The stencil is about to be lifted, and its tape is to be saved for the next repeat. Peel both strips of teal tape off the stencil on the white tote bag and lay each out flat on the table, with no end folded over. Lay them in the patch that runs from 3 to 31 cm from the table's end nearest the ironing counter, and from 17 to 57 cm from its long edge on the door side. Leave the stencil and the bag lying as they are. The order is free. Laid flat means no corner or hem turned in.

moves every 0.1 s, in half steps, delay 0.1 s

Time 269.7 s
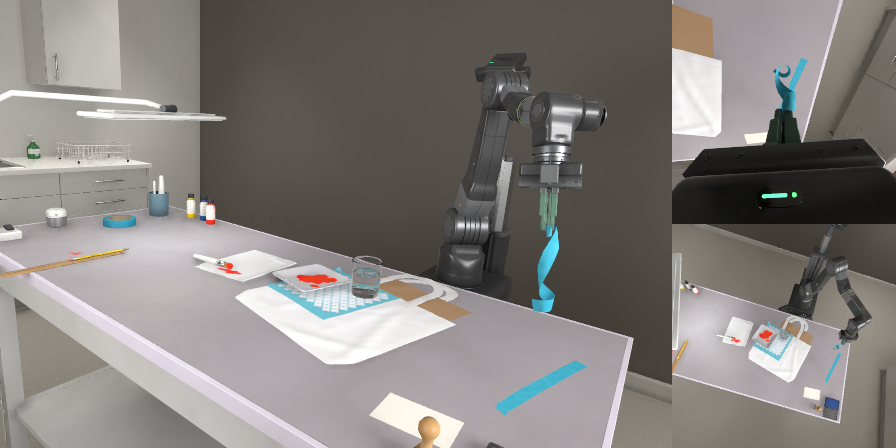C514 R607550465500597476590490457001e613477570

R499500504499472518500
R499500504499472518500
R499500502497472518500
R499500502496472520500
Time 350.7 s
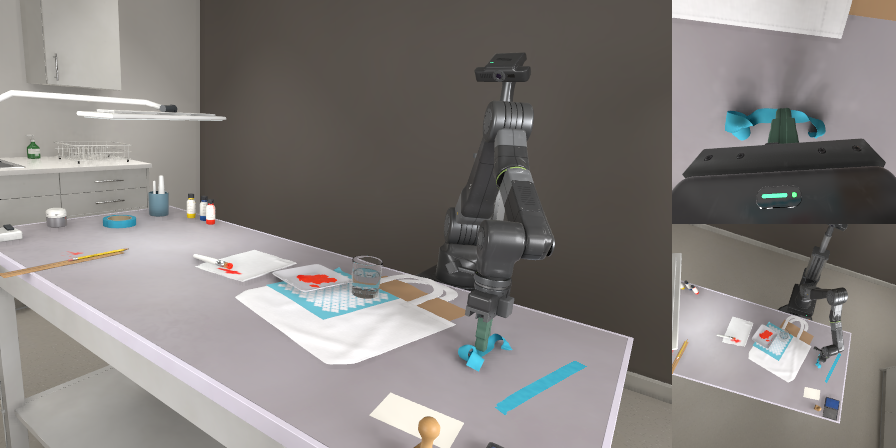C514 R583614462500600500564500577000e605498533

R512500514
R510500516
R510500516
R509500511
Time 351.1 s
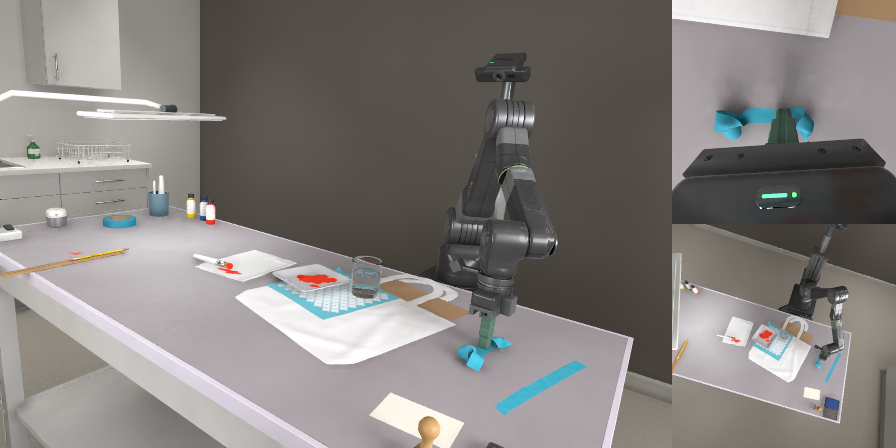C514 R586614465500600500564500577000e606497534

hold
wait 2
R503500505
R506500508
R509500513
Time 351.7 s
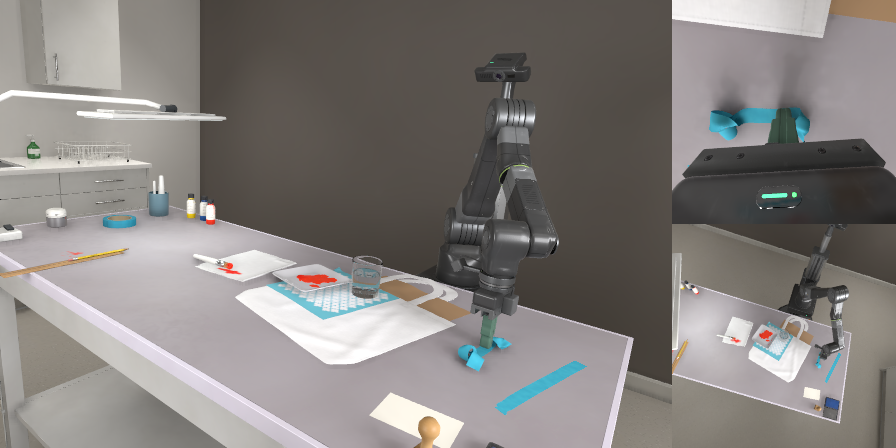C514 R587614465500600500564500577000e606496535

R509498513
R510500514
R509500511
R509500513
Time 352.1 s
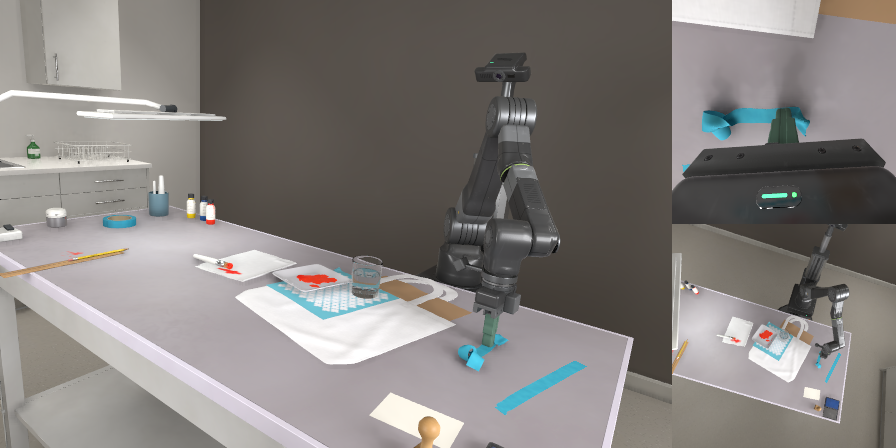C514 R589614467500600500564500577000e607495536

R509500513
R507500511
hold
R501500504
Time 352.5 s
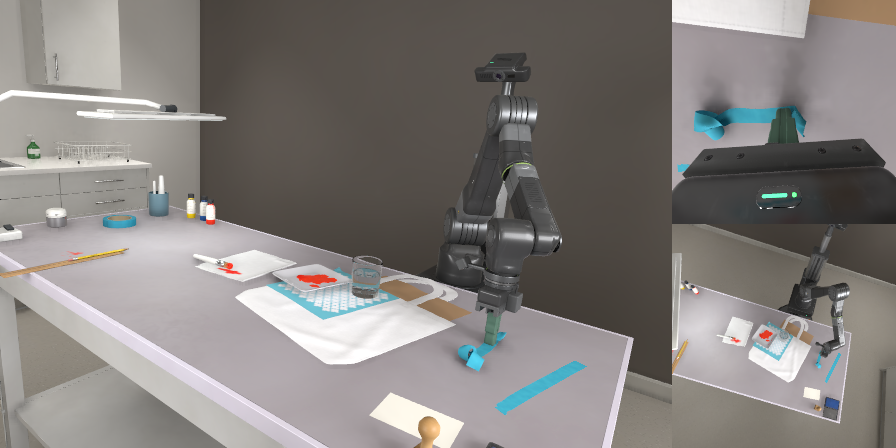C514 R590614469499600500564500577000e608494537

hold
hold
R493494496
R487486488
R482484484
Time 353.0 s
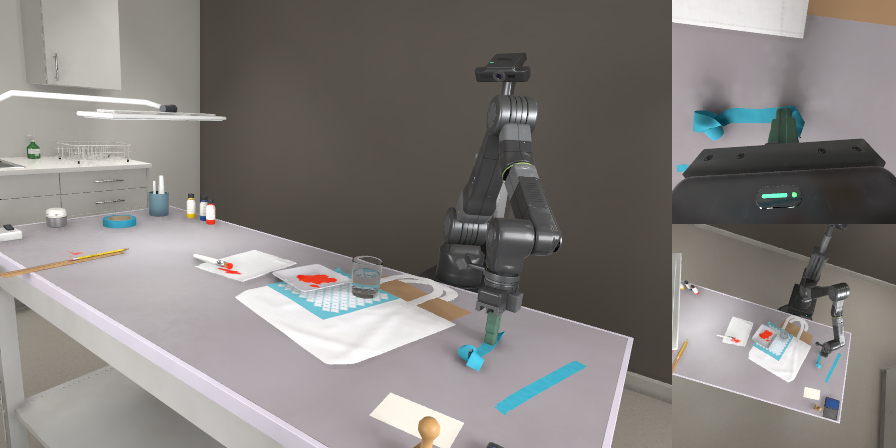C514 R589613468500600500564500577000e607495537

R482486484
R488492490
hold
hold
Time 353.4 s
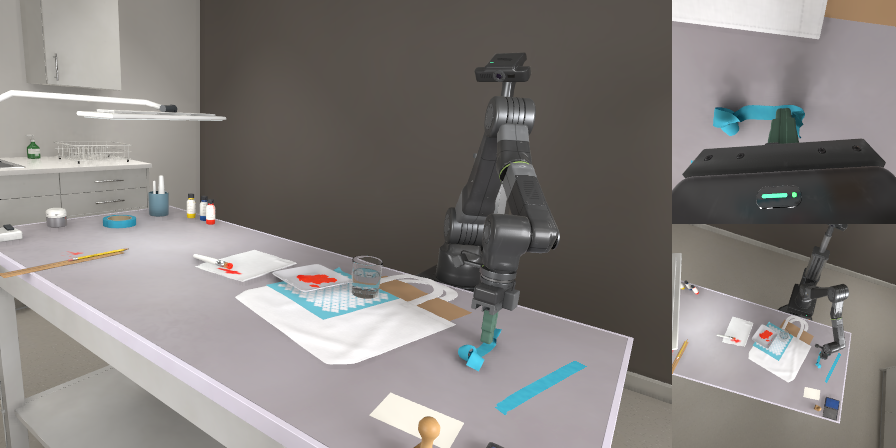C514 R586611465500600501564500577000e606495536

hold
hold
R504498507
R509500513
R510500516
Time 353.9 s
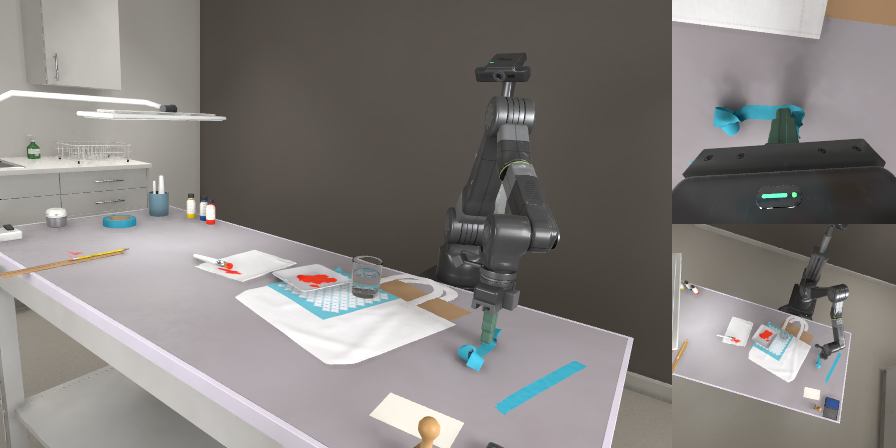C514 R587611466500600500564500577000e607495536

R510500514
R510500514
R512502516
R512500516
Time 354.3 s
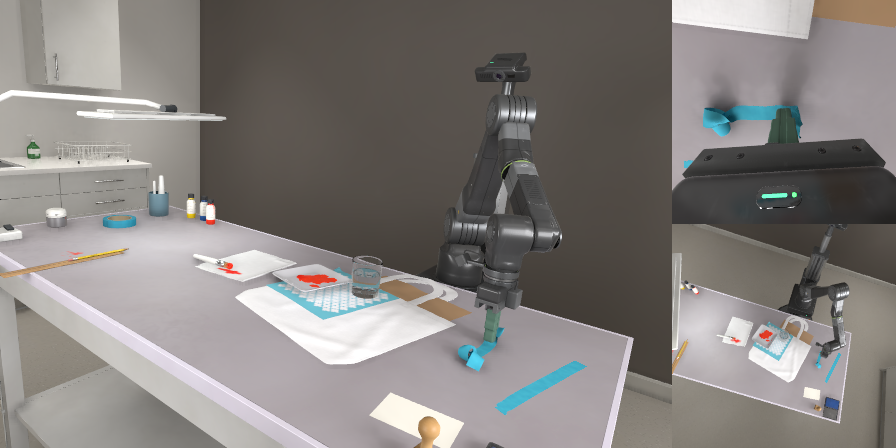C514 R589612468500600500564500577000e608494538

R510500516
R510500516
R510500516
hold
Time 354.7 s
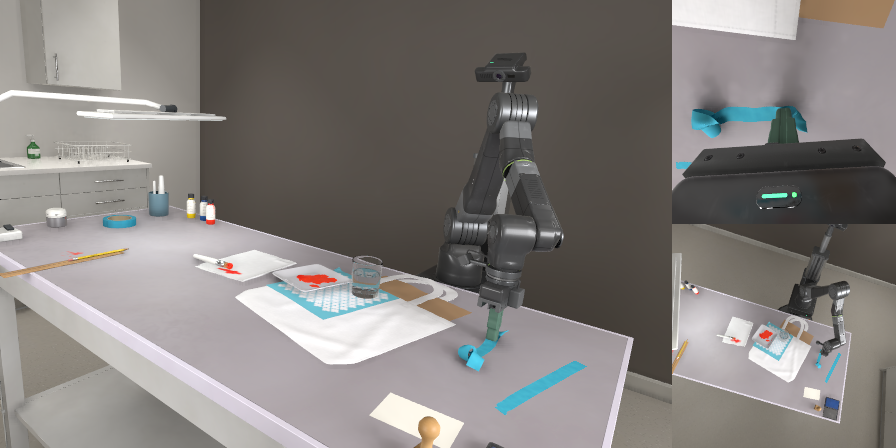C514 R592612471500600500564500577000e609493540

hold
hold
hold
R502502507
R503504509
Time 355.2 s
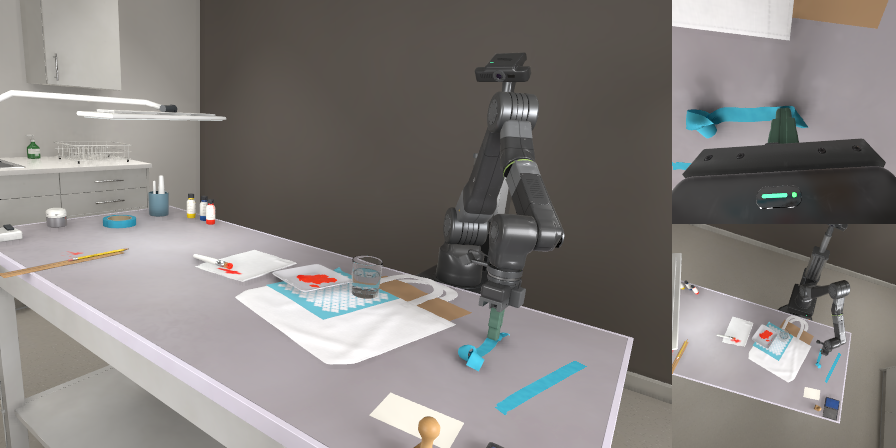C514 R592612472500600500564500577000e609492540

R503504509
R503504509498500499500
hold
hold
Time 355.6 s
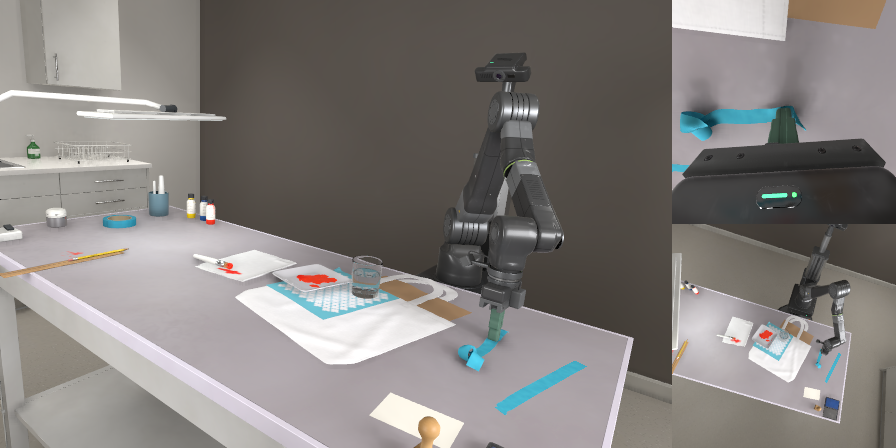C514 R593614473500600500564500577000e609492540

hold
R501498504
R504498507
R505500510
R505500510
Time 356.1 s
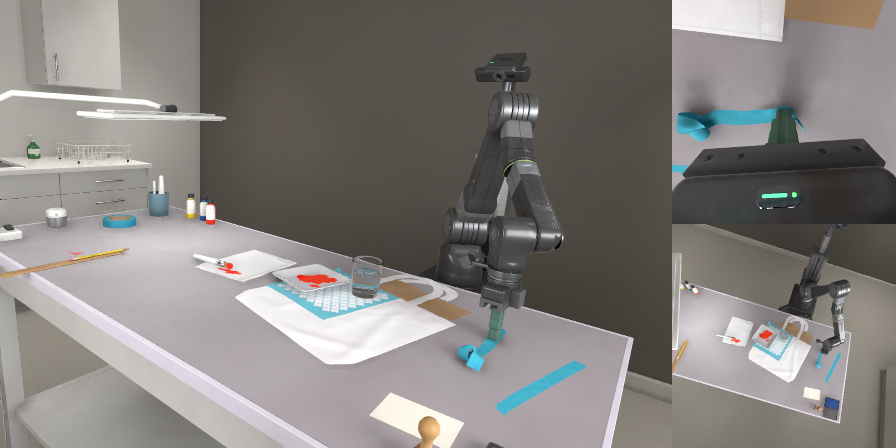C514 R594613474500600500564500577000e610492540

R505498510
R505498512
R505500512
R505500510
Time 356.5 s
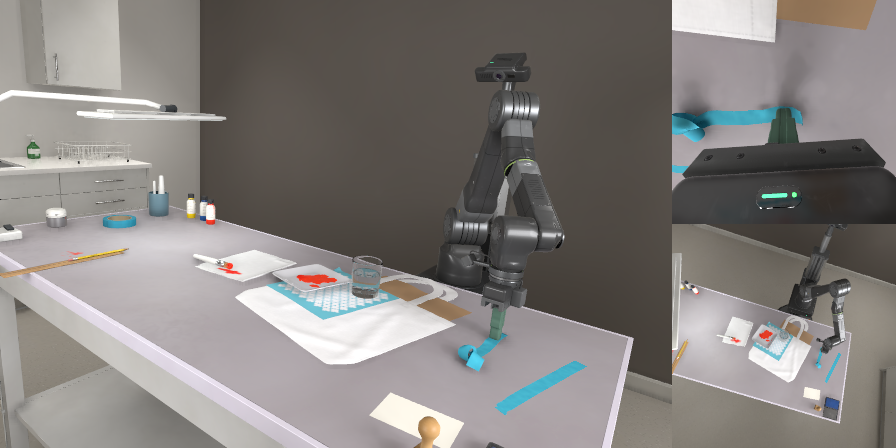C514 R595614476500600500564500577000e610491542

R504500507
hold
hold
R501500504
R504500507
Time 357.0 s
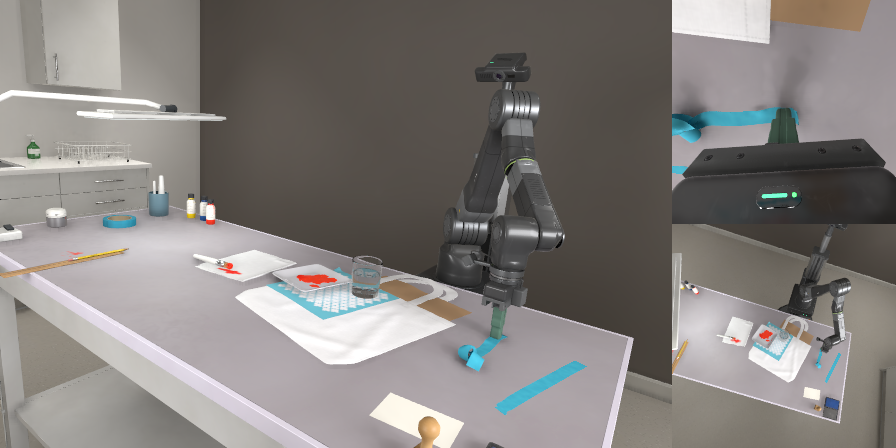C514 R596614477500600500564500577000e611491542

R507500511
R509500511
R509500511
R509500513
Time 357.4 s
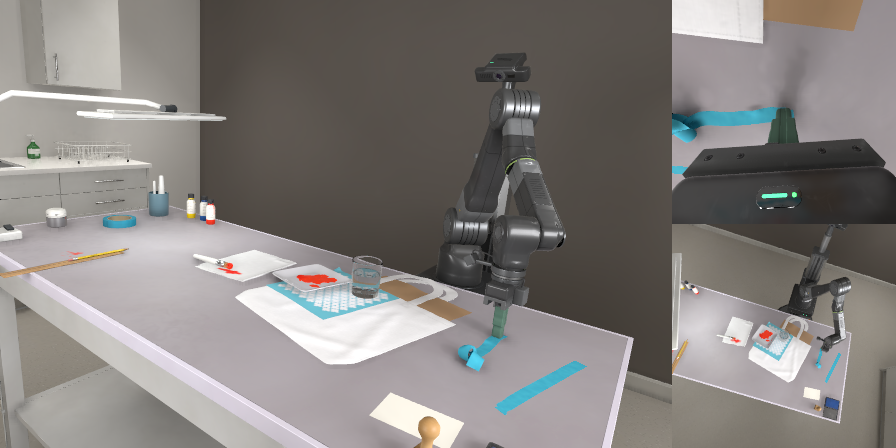C514 R597614478500600500564501577000e611490543

R510500514
R511500512
R509500511
R509500511
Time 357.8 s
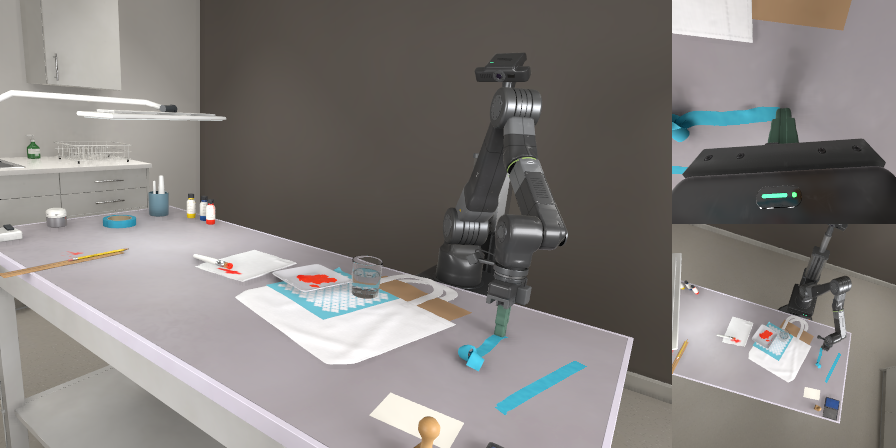C514 R599614480500600499564501577000e612489544

R509500513
R509500511
R509500511
R509500511
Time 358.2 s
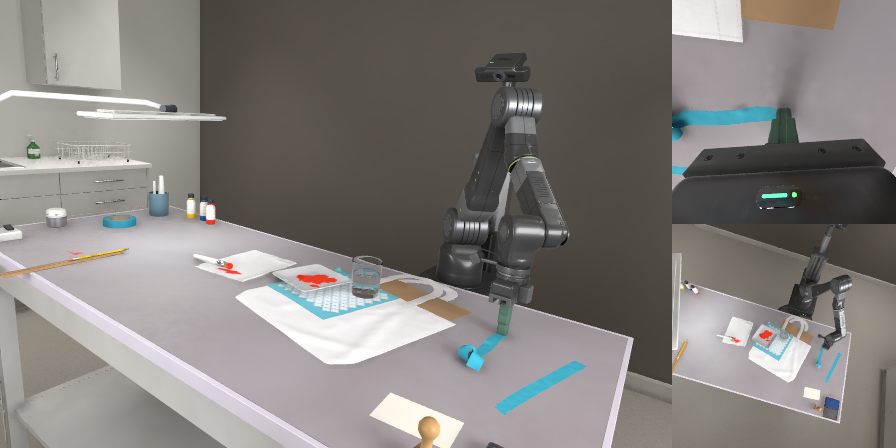C514 R601614482500600499564501577000e613489546

R509500511
hold
R503498505
hold
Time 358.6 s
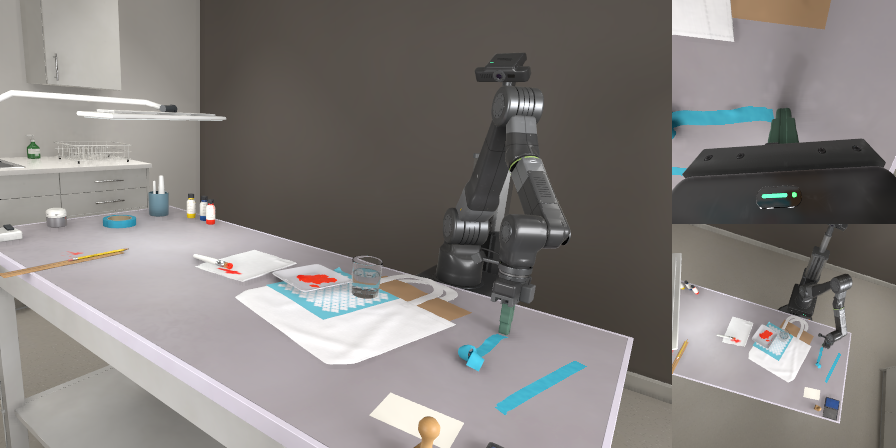C514 R603614483500600500564500577000e614488546

hold
R493478496
R483460487
R464466466
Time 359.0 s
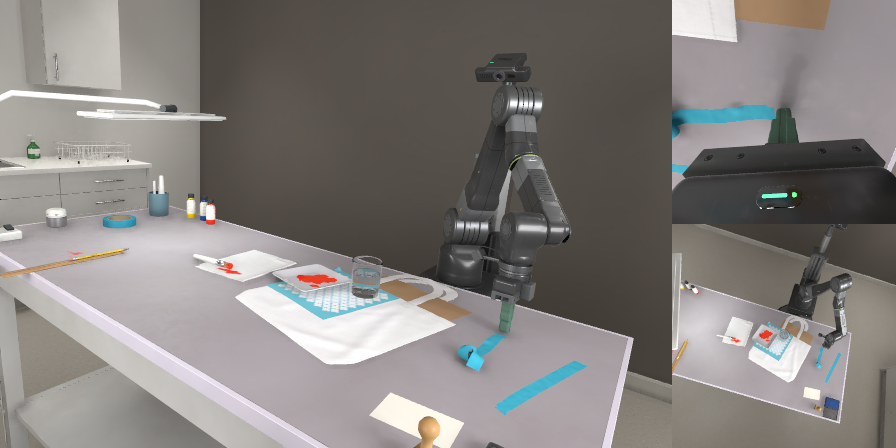C514 R602611482500600500564500577000e614488547

R450486451
R455506455
R469516470
R483522487
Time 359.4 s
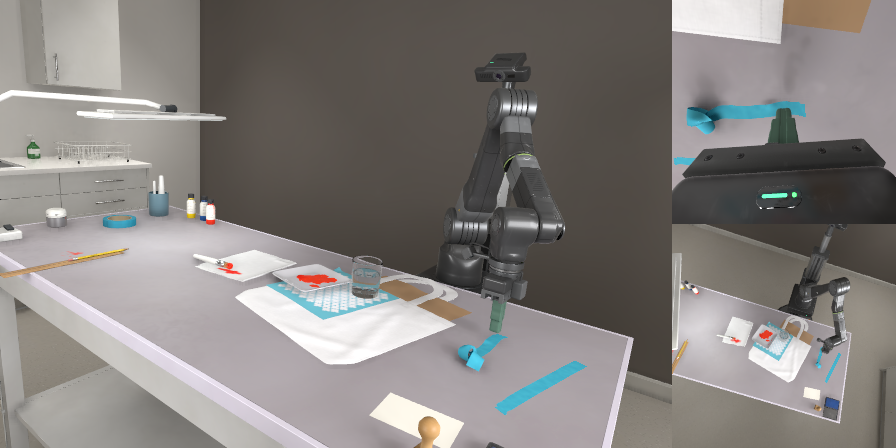C514 R593610473500600500564500577000e609491542

R492524498
R499516502
hold
hold
